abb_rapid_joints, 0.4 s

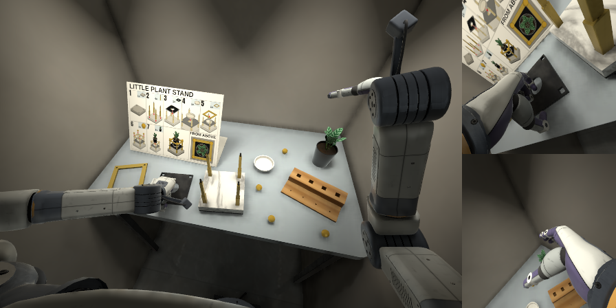R joints 45 13 -18 125 -8 -110 94, 598 -201 1232, 74 34 -57, 42 -91 0, 96, tips 15 -12 123, 21 106 124, 4 106 125, -13 107 122, -28 104 102. L joints 39 66 -82 121 10 -68 78, 430 316 828, -2 21 -98, -100 -9 0, 34, tips 16 -13 110, 16 -80 111, 6 -43 74, -10 -40 66, -21 -39 60. Torso joints 770. Base. Camera 127 15 1479, 65 13 -75, 19 -98 0
T_ROB_R: MoveAbsJ [44.7,13.4,-18.1,125.0,-8.3,-110.2,93.9], vmax, fine, tool0;
T_ROB_R: g_MoveTo 96.0;
T_ROB_R: Set_thumb [14.9,-12.1,123.1];
T_ROB_R: Set_index [21.1,105.7,124.2];
T_ROB_R: Set_middle [4.0,106.3,125.3];
T_ROB_R: Set_ring [-12.5,106.7,121.6];
T_ROB_R: Set_little [-28.1,104.4,102.2];
T_ROB_L: MoveAbsJ [39.0,66.2,-81.6,120.5,9.6,-67.7,77.6], vmax, fine, tool0;
T_ROB_L: g_MoveTo 34.2;
T_ROB_L: Set_thumb [15.5,-12.7,110.2];
T_ROB_L: Set_index [15.5,-80.4,111.0];
T_ROB_L: Set_middle [6.4,-43.4,74.5];
T_ROB_L: Set_ring [-9.9,-40.2,65.9];
T_ROB_L: Set_little [-21.3,-39.2,59.8];
Set_torso [769.7];
Set_base [0.0,0.0,0.0];

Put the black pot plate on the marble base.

T_ROB_R: MoveAbsJ [44.7,13.3,-18.2,124.7,-8.4,-110.0,93.9], vmax, fine, tool0;
T_ROB_R: Set_thumb [14.9,-12.0,123.1];
T_ROB_R: Set_index [21.1,105.6,124.3];
T_ROB_R: Set_ring [-12.6,106.7,121.6];
T_ROB_L: MoveAbsJ [37.9,65.2,-81.9,118.6,8.2,-66.6,78.3], vmax, fine, tool0;
T_ROB_L: g_MoveTo 34.5;
T_ROB_L: Set_thumb [15.4,-12.7,110.1];
T_ROB_L: Set_index [15.5,-80.6,111.0];
T_ROB_L: Set_middle [6.4,-43.4,74.6];
T_ROB_L: Set_ring [-10.0,-40.1,65.8];
T_ROB_L: Set_little [-21.1,-39.3,59.9];
Set_base [-0.1,0.0,0.0];
